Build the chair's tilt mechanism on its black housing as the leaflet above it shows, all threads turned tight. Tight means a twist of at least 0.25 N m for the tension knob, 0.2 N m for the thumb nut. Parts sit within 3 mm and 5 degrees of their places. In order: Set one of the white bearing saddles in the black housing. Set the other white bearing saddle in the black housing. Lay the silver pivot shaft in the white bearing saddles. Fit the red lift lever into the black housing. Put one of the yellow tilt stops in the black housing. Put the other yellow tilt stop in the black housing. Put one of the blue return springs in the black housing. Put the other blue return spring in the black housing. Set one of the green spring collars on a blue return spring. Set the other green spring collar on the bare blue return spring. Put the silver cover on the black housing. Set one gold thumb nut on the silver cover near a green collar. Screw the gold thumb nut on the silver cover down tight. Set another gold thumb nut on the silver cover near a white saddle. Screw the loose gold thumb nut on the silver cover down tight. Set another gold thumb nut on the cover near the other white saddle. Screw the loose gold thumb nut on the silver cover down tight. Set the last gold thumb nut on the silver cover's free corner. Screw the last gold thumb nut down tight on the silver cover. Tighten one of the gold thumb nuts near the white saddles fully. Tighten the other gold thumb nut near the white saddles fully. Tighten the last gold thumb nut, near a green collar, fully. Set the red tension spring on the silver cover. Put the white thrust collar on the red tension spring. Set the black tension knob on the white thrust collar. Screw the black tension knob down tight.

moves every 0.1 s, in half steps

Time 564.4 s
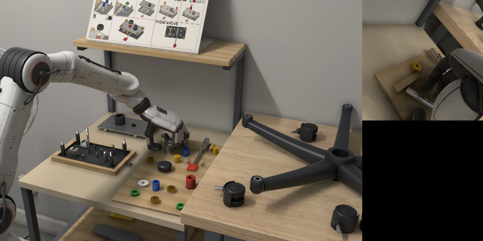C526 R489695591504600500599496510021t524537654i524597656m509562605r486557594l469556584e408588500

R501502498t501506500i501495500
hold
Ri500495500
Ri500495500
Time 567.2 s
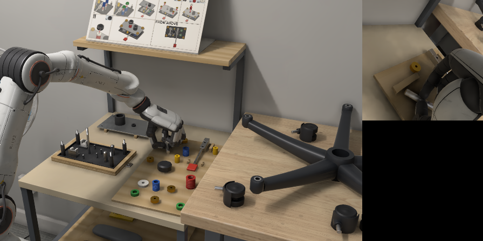C526 R489693591504600500599496510000t525552654i527578656m509562591r486559581l469559573e408588500

R492488482m500502498r500502498
R488496474
R487502473
R492508482
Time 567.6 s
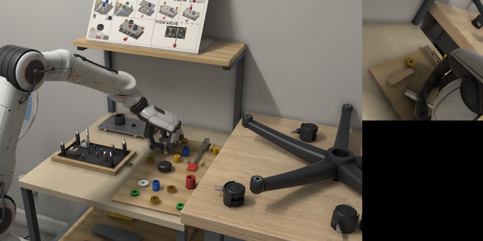C526 R487693587504600501599496511000t525552654i527578656m509564589r486561580l469559572e406586496

R498510493
R500508497
hold
hold
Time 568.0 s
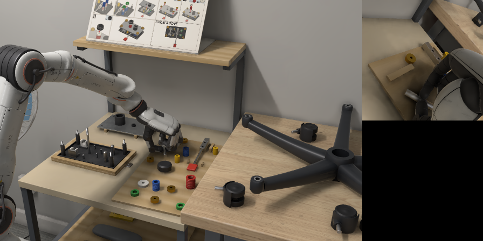C526 R487694586504600500599496511000t525552654i527578656m509564589r486561580l469559572e406586496

hold
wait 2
R498498499
hold
hold
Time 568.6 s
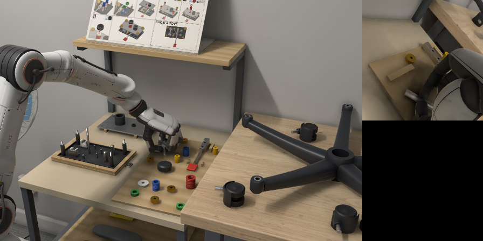C526 R487694586504600500599496511000t525552654i527578656m509564589r486561580l469559572e406586496

R498498499
hold
R498500499
R500502500
R500504500
R500498497
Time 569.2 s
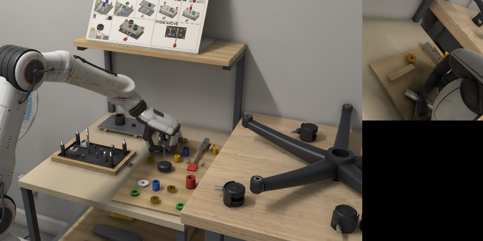C526 R487694586504600501599496510000t524552654i527578656m509564589r486561580l469559572e406586496

hold
hold
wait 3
Rt501504499i500496499
Rt500501500i500499500
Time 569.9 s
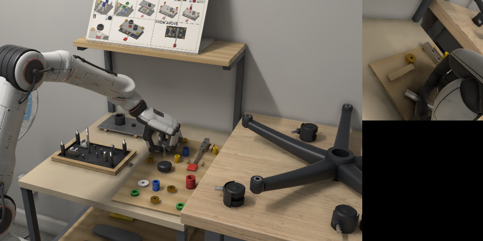C526 R487694586504600500599496511000t524552654i526578657m509564589r486561580l469559572e406586496

Rt500499500i500501500
Rt500498500
Rt500498500i500502500
Rt500497500i500503500
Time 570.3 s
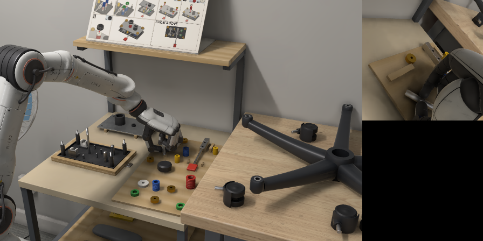C526 R487694586504600500599496510001t524550654i526580657m509564589r486561580l469559572e406586496

Rt500493501i499509500m500499503r500499502l500499502
Rt500488502i498513500m500499508r500499505l501497504
Rt500489500i498513500m500499508r500498505l501496506
Rt500492500m500500509r500498509l501498507
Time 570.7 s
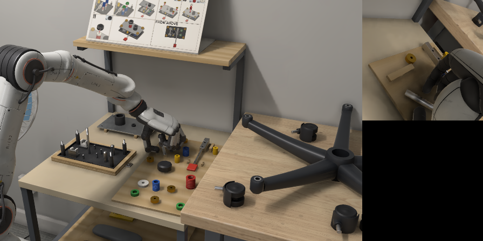C526 R487694586504600500599496511019t524538655i524595657m509562597r486558585l469556578e406586496

Rt499495500m500500508
Rt500499500m500499507r500499506l501500505
hold
Rt500501500r500500502
Rl500500501
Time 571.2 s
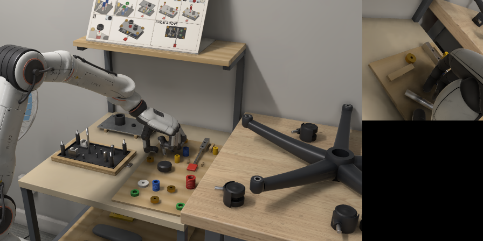C526 R487694586504600500599496511022t524536655i524597657m509561605r486557593l470555584e406586496

hold
hold
R498484499r500500501
R498468499t500498500i500502500
R500460500
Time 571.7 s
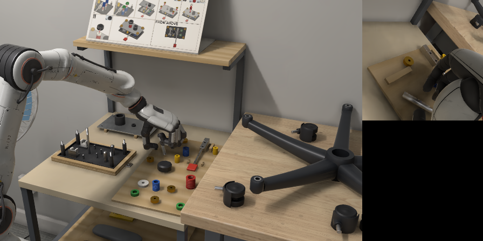C526 R487690586504600501599496510023t524535655i524598657m509561605r486557594l470555584e405585495

R500464500
R500468500
R500470497
R500480497
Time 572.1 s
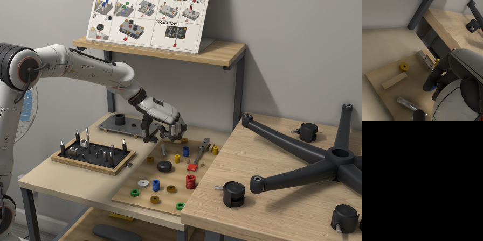C526 R487684586504600501599496510024t524534655i524598657m509561605r486557594l470555584e404584493

hold
hold
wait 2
Rt500497505i498506507
Rt500484517i497521518
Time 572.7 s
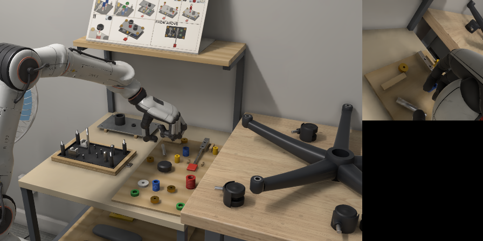C526 R487684586504600500599496510026t524533656i523600659m509561605r486557594l470555584e404584493

Rt500470521i497538519
Rt501461514i500535511
Rt499467503i501524500
Rt498482498
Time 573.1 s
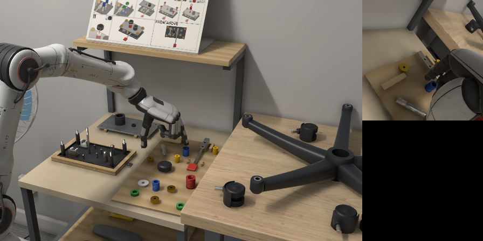C526 R487684586504600500599496510091t524491677i521644678m509561605r486557594l470555584e404584493

hold
Ri500506498
Rt499499500
hold
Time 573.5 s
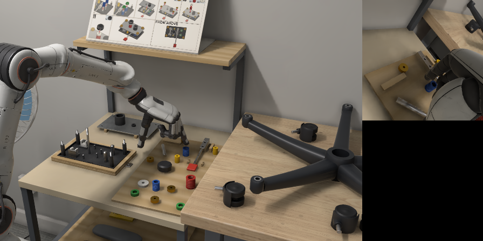C526 R487684586504600500599496510097t522484675i521644678m509561605r486557594l470555584e404584493

hold
R498496496500490500500t500503501i500499501
R500494494500476500500t500508502i500493501
R500494494502458501500t500513501i500488500
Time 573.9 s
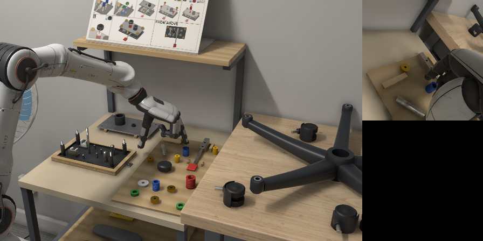C526 R487683586504600500598496519092t522488676i521642678m509561605r486557594l470555584e403583491

R500494494500446503500t500512500i500488500
R500492494500448503500t500510500i500489500
R500492494502454501500t500511500i500489500
R500494494502456501500t500512500i500495500
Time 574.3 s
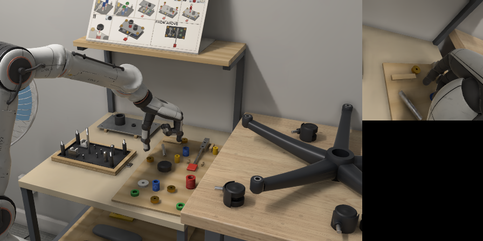C526 R487682585502600500584498554069t522503677i522625678m509561605r486557594l470555584e403581485

R498494496502458501500t500504500i500496500
R500494497502462501500t500502500i500495500r499500499
R500496497502464501500i500499500r499500500
R500496497503464503500i500499500
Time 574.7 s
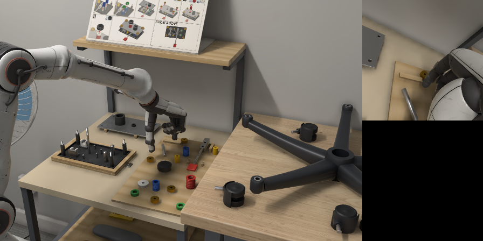C526 R487682585502600500564499577060t522510677i522620678m509561605r486557594l470555584e405580483

R500496497503462503500t500506500i500495500m500500498r500500498l500500499
R500494497500460503500t500502500i500501500m500500501r501500500l501500500
R500494497500460503500i500502500r500500501
R498494496500456503500r500500501
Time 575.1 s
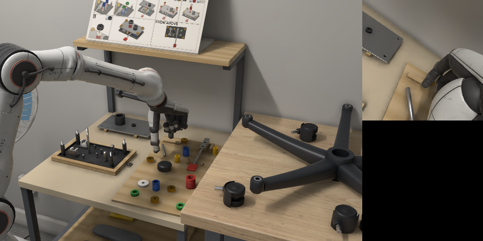C526 R487681584501600500540500592057t522513677i522620678m509561605r486557594l470555584e408582483

R498494496502448501500
R498496496502444501500
R498502496500446503500
R498506496500456503500
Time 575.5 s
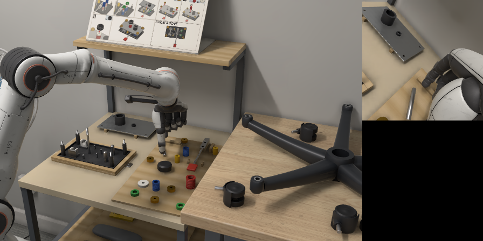C526 R487681583502600500500500600058t522512677i522621678m509561606r486557594l470555584e416585486

R500510497500472503500
R498510499500486503500
hold
hold
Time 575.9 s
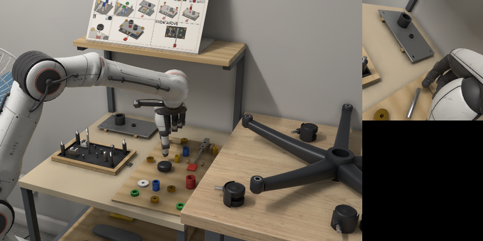C526 R487683583500600500486500599058t522512677i522621678m509561606r486557594l470555584e420587488

hold
R498500506
R497502513
R497514513
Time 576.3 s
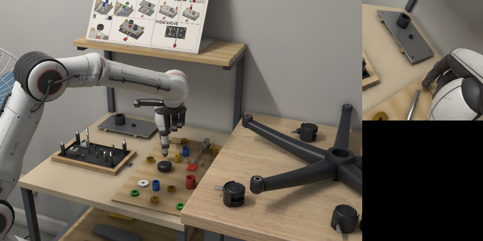C526 R487684585500600500487500599058t522512677i522621678m509561606r486557594l470555584e420588489

R498524509
R497524503502500501500
R498514499
R500506497
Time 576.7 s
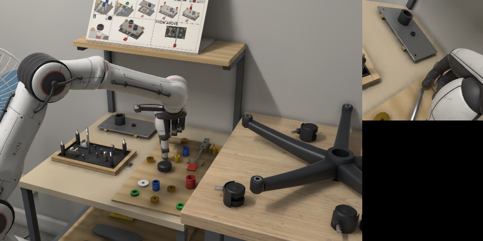C526 R486688586499600500487500599058t522512677i522621678m509561606r486557594l470555584e422589490

hold
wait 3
R498500499
hold
R498502499
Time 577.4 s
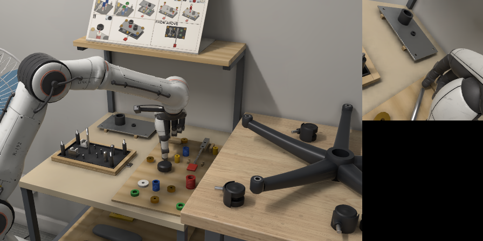C526 R486689586499600500487500599058t522512677i522621678m509561606r486557594l470555584e422589490

Rt500504500i500495500
hold
Rt500504500i500495500
Rt500504500i500495500
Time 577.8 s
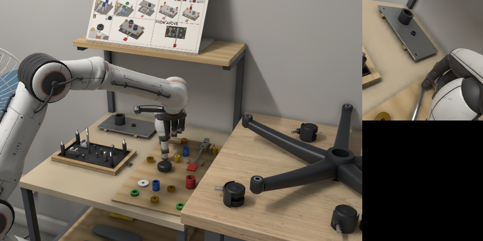C526 R486689586499600500487500599052t522515677i522616678m509561606r486557594l470555584e422589491

Rt500504500i500495500
Rt500504500i500495500
Rt499504500i499500500
R500500500t499503500i500497500m500500499
